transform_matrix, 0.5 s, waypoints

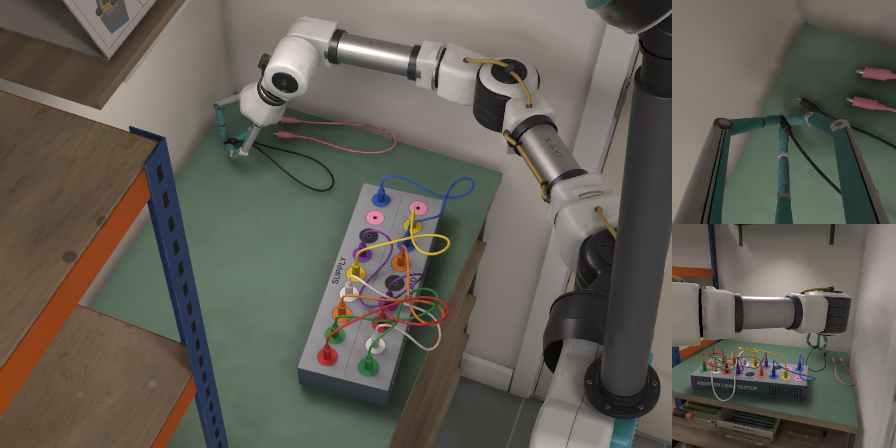R 806 -452 40, 50 -2 -87, -87 4 -50, 9, tips 0 -13 198, 10 6 198, -8 4 198. Base. Camera 98 677 1486, 24 -56 -79, -92 -39 -1
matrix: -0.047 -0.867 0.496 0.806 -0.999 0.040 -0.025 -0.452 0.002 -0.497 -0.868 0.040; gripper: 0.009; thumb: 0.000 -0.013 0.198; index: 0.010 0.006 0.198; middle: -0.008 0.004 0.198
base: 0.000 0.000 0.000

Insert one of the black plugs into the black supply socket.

matrix: -0.047 -0.867 0.496 0.807 -0.999 0.043 -0.021 -0.456 -0.003 -0.497 -0.868 0.038; gripper: 0.000; thumb: 0.000 -0.006 0.196; index: -0.001 -0.001 0.194; middle: 0.002 0.000 0.194
base: 0.000 0.017 0.001
